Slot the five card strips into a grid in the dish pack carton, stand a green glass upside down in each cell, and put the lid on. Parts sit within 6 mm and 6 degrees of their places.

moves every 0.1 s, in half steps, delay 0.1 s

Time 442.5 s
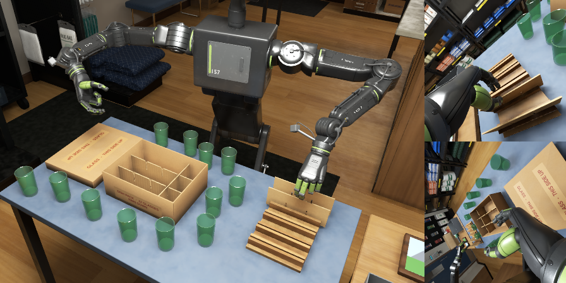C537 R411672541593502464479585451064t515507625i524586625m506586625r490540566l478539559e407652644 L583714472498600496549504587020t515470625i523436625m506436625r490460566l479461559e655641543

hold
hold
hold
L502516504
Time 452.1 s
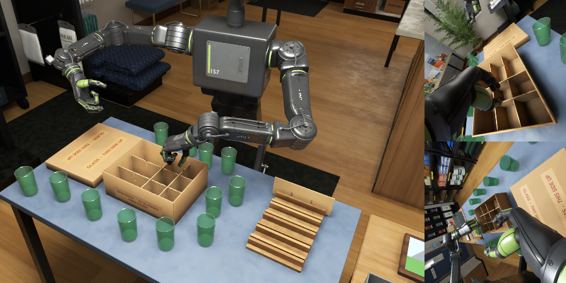C537 R410671541595500468482582446064t515507625i524586625m506586625r490540566l478539559e407651644 L482707498491600500595508470020t514471625i523436625m506436625r490460566l479461560e580671498

L627500491501456499500
L627502491503456497500
L628504489503456497500
L627502488501456499500
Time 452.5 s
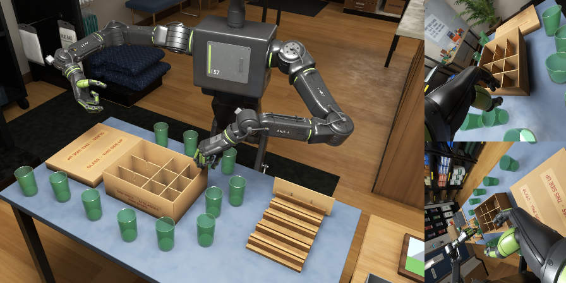C537 R410671542595500468482582446064t515507625i524586625m506586625r490540566l478539559e407651644 L513707494492600498599508508020t514471625i523436625m506436625r490460566l479461560e617669508

L627502488501456499500
L628502489501454499500
L628502489501454499500
L628502487503456497500
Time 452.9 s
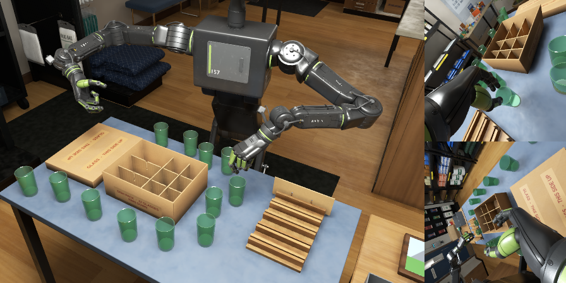C537 R410671542595500468482582446064t515507625i524586625m506586625r490540566l478539559e407651644 L541707491493600497591507541020t514471625i523435625m506436625r490460566l479461560e642659525

L628504487503456497500
L630504488500456497500
L630504488500454497500
L627512488501454499500
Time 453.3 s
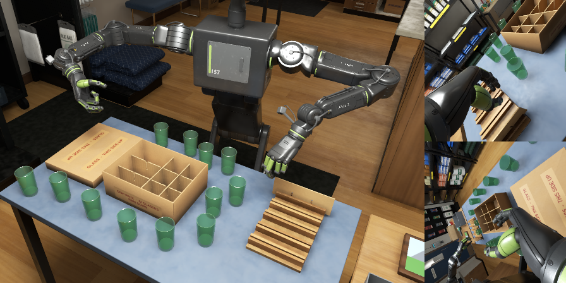C537 R410671542595500468482582446064t515507625i524586625m506586625r490540566l478539559e407651643 L568707488496600496572506569020t514471625i523435625m506436625r490460566l479461560e655640544

L620524490501456499500
L595532493500466497500
L565532495500476497500
L534522499500486500500
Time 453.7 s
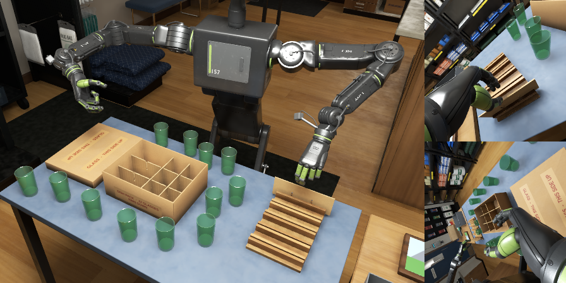C537 R410671542595500468482582446064t515507625i524586625m506586625r490540566l478539559e407651643 L589713485497600497551504586020t514471625i523435625m506436625r490460566l479461560e657629553

hold
L502502504499500499500
hold
L500506506
